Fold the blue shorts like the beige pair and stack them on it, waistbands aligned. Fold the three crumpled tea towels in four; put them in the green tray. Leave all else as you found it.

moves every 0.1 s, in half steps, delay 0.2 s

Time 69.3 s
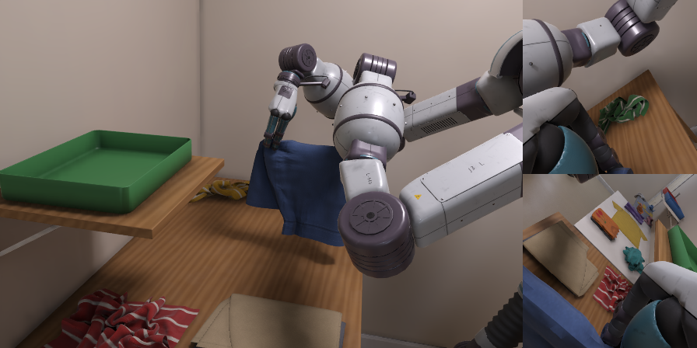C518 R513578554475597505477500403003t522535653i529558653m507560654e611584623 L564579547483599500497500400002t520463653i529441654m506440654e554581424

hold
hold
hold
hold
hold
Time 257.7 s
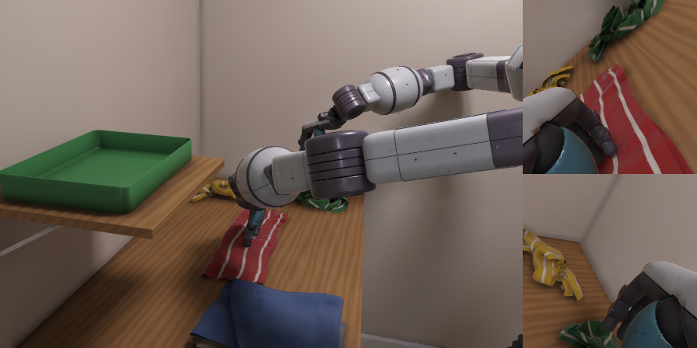C518 R549609623495600507447491585040t521528653i530588655m506588654e672533635 L498655565486599505481502402050t521480654i530409655m506411654e539556444

L500508500t501493500i500506500m500505500
Lt501493500i500506500m500505500
Lt501493499i500506499m500505500
Lt501492499i500507499m500505500
Lt501493500i500506500m500505500
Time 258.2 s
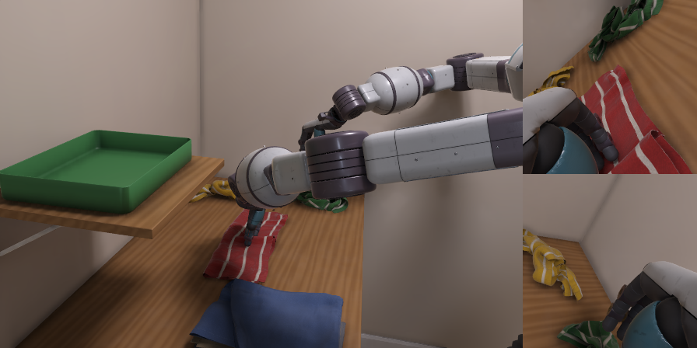C518 R549609623495600507447491585040t521528653i530588655m506588654e672533635 L498655565486599505481502402036t520475654i529418655m506419654e539556444

L500506500m500505500
Lt501494500i500504500m500505500
L500508498t501493500i500506500m500505500
Lt501493500i500506500m500505500
Lt501493500i500506500m500505500
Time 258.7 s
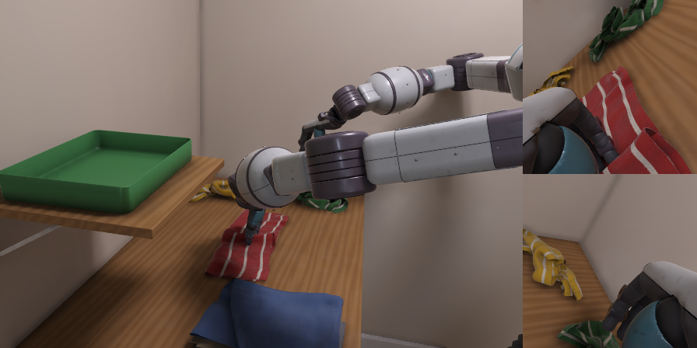C518 R549609623495600507447491585040t521528653i530588655m506588654e672533635 L498655565486599505481503402023t521468654i529424655m506426654e539557444

Lt500493500i501507500m500505500
Lt500493500i501507500m500505500
Lt500493499i500508499m500505500
L500510498t500493500i500507499m500505500
Lt500492499i500503499m500505500
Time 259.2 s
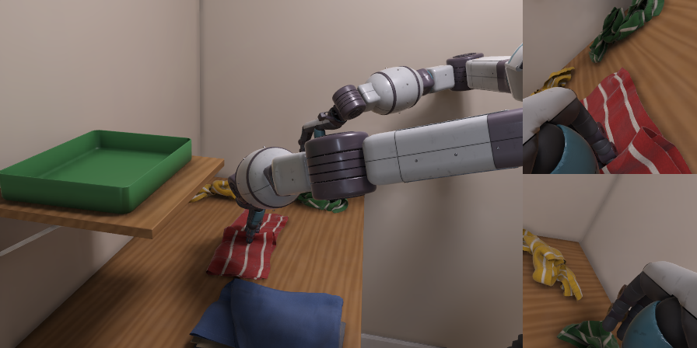C518 R549609623495600507447491585040t521528653i530588655m506588654e672533635 L498655566487599506481503402004t521458654i530433656m506434655e539557443

Lt501490497i500508497m500503498
Lt502482495i499512496m500507497
L498508498t503475492i499515495m501509496
hold
hold
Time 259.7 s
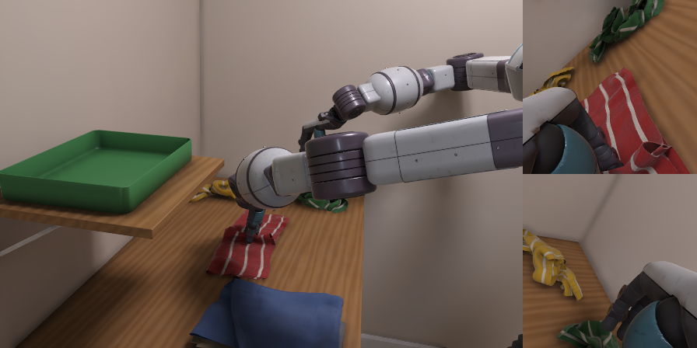C518 R549609623495600507447491585040t521528653i530588655m506588654e672533635 L498655566487599506481503402000t520458654i530438655m506436655e539557443

hold
hold
hold
hold
L500510498
hold
L500508498
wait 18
L498504498
L500496498
L500488500
L502478500t503479493i498512495m500507496
L502470500t502484496i498508497m500506497
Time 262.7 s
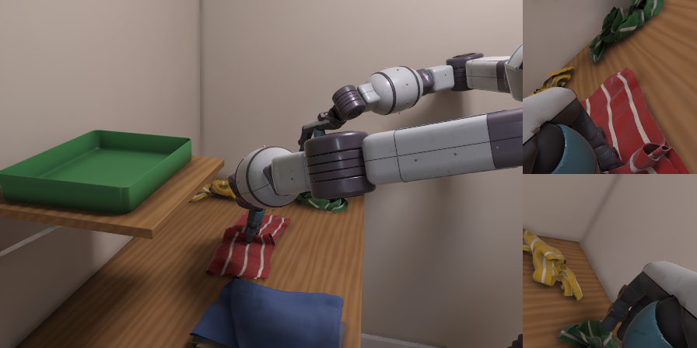C518 R548609623495600507447491585040t521528653i530588655m506588654e672533635 L498655565487599505481503402000t520457655i531438655m506437656e539556443

L502466500t502486496i499507498m500505497
L504464501
L504460501e489464492
L502452498e488456490
L504448499500502502500
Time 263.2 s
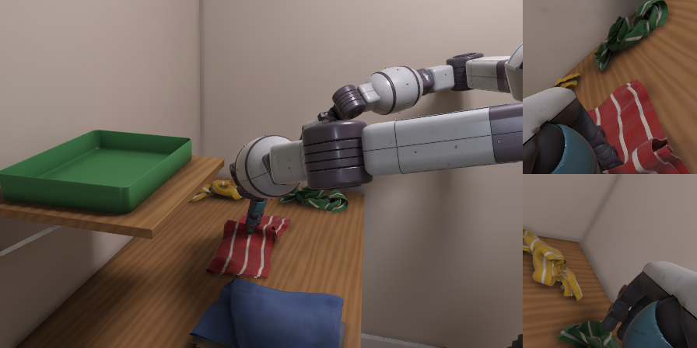C518 R548609623495600507447491585040t521528653i530588655m506588654e672533635 L499646566486599506481503402000t520457654i531437655m506437656e537551441

L506444499
L506440501
L506436499e490450486
L506434499502498500500e490446486
L506434499e492450485
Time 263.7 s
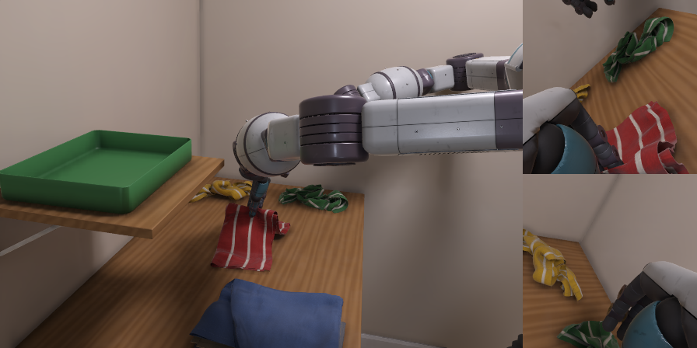C518 R548609623495600507447491585040t521528653i530588655m506588654e672533635 L500631566485599506480503402000t520457654i531437655m506437656e534540438

L506436499e494456487
L502436498500502500500e496460487
L500434498e496460487
L496432497e498462486
L499436496e498468486
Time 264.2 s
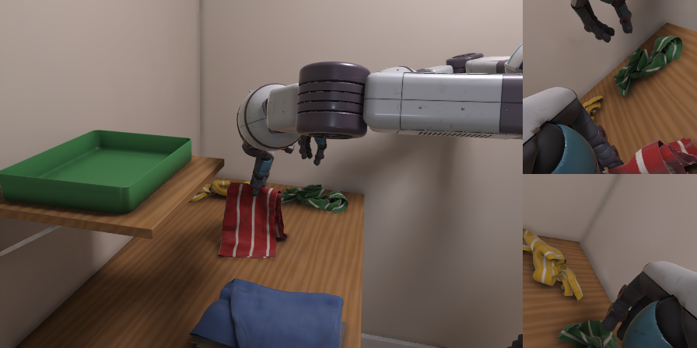C518 R548609623495600507447491585040t521528653i530588655m506588654e672533635 L501613565484598507480504402000t520457654i531437655m506436656e532527434

L496434497502502498500e498466486
L495434495e500468486
L495436495e500470486
L493432495502500500500e500468486
L495440491e500472486
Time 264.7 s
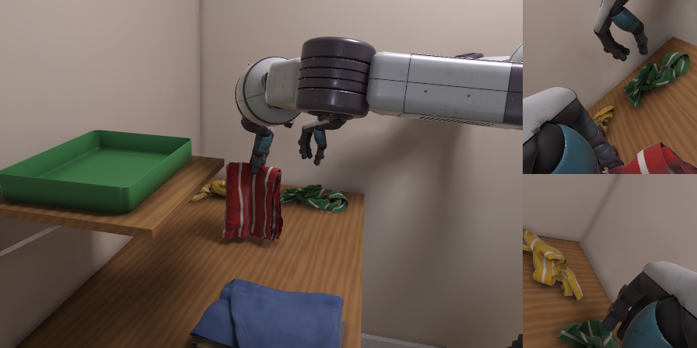C518 R548609623495600507447491585040t521528653i530588655m506588654e672533635 L500595564485598508479505402000t520457654i531437655m506436656e531517430

L491434492502502500500e500470486
L489436492
L486442489
L480434488502500502500
L478436486e502472486
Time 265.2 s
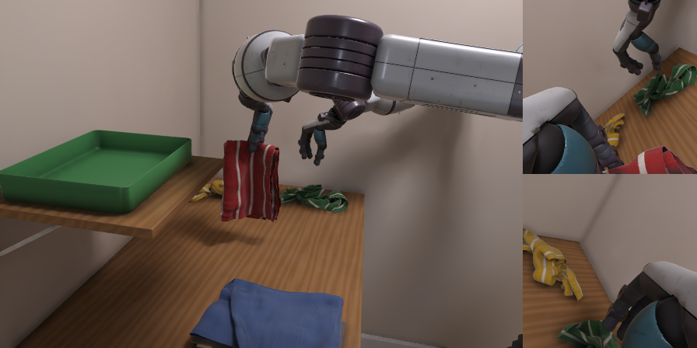C518 R549609623495600507447491585040t521528653i530588655m506588654e672533635 L498579562484598510479506403000t520457654i531437655m506436656e531509427

L476440484502500500500e502474488
L474436485e504478490
L472440485502502500500e504482490
L470440485
L470444483
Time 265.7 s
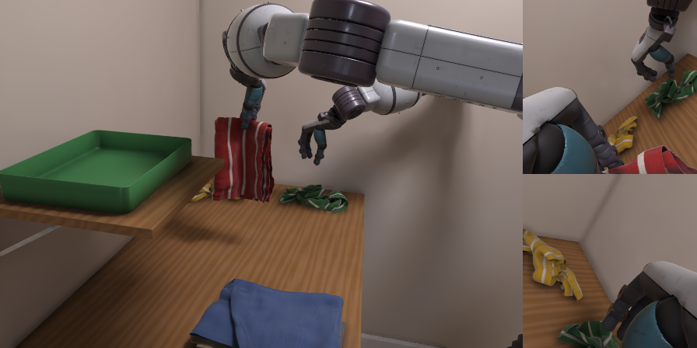C518 R548608623495600507447491585040t521528653i530588655m506588654e672533635 L492562558483598511478508403000t520457654i531437655m506436656e532503423

L468442483502500502500
L469444481
L469448481e502484498
L469448481502500500500e505480497
L467450480e505482497
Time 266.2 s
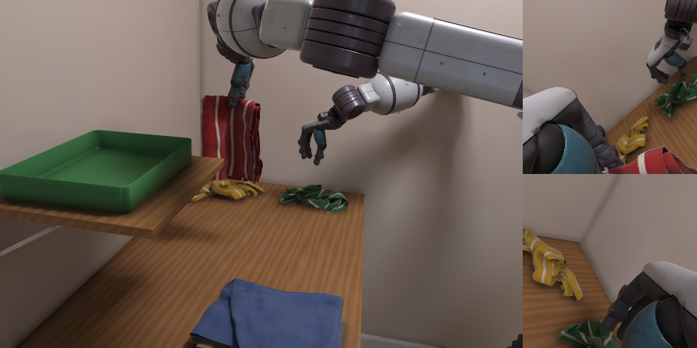C518 R548609623495600507447491585040t521528653i530588655m506588654e672533635 L485548554482598513478509403000t520457654i531437655m506436656e532499421

L465450478502500502500e503486496
L463456478504500503500e500492498
L461454477e502490498
L460452475e506488501
L462462475502500500500e504494503
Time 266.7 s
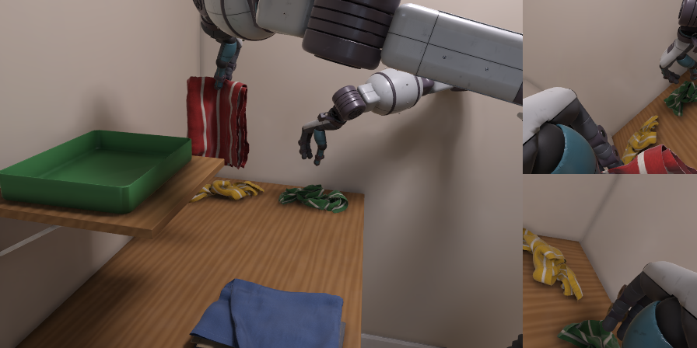C518 R548609623495600507447491585040t521528653i530588655m506588654e672533635 L475534548481597515477511403000t520457654i531437655m506436656e533496420

L463462478
L465468480502500502500
L468474483
L470474483502498500500
R500500500 L474476484502498500500
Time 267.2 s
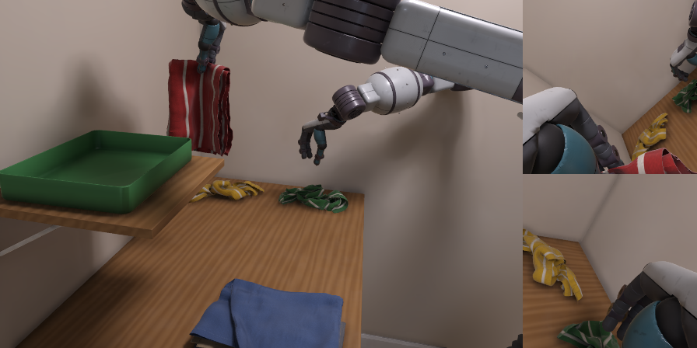C518 R548609623495600507447491585040t521528653i530588655m506588654e672533635 L466524542481597517477512403000t520457654i531437655m506436656e533494422

L478482484
L482486487502500502500
L483488491
L487490494
L492494497
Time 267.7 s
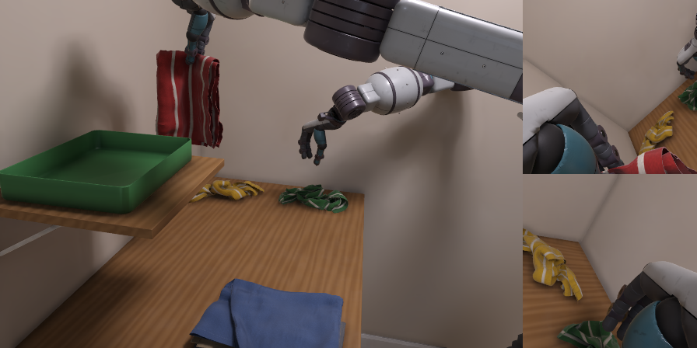C518 R548609623495600507447491585040t521528653i530588655m506588654e672533635 L459519538480596518478514404000t520457654i531437655m506436656e534493423

hold
hold
hold
hold
hold
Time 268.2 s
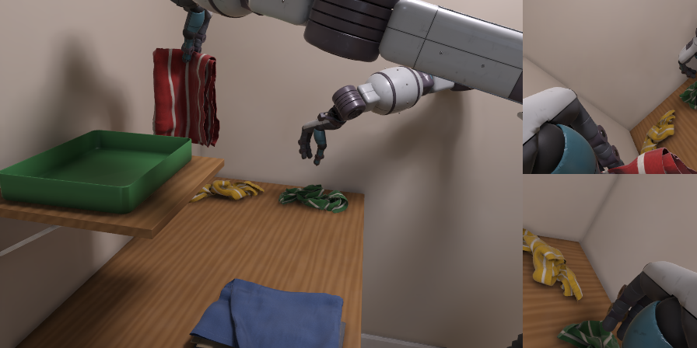C518 R548609623495600507447491585040t521528653i530588655m506588654e672533635 L457518537480596519478514404000t520457654i531437655m506436656e534493424

hold
hold
hold
hold
hold
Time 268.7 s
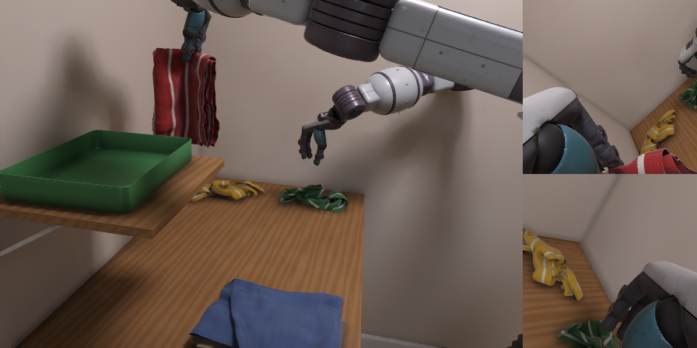C518 R548609623495600507447491585040t521528653i530588655m506588654e672533635 L457518537480596519478514404000t520457654i531437655m506436656e534493424

hold
hold
hold
hold
hold
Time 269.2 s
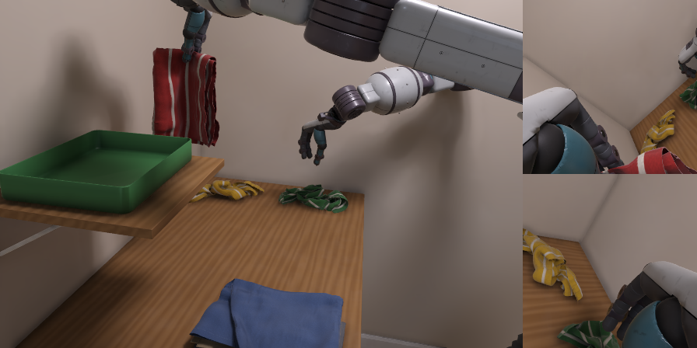C518 R548609623495600507447491585040t521528653i530588655m506588654e672533635 L457518537480596519478514404000t520457654i531437655m506436656e534493424

hold
hold
hold
hold
hold
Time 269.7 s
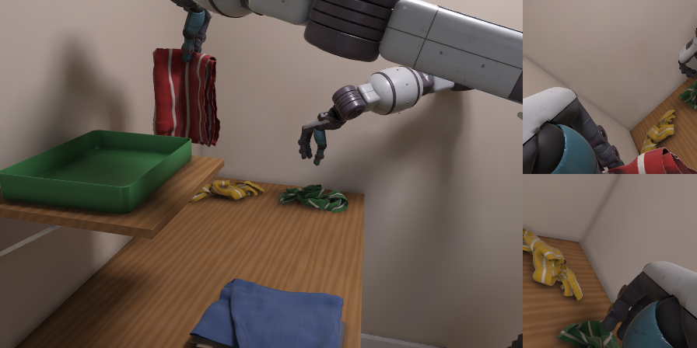C518 R548609623495600507447491585040t521528653i530588655m506588654e672533635 L457518537480596519478514404000t520457654i531437655m506436656e534493424

hold
hold
hold
hold
hold
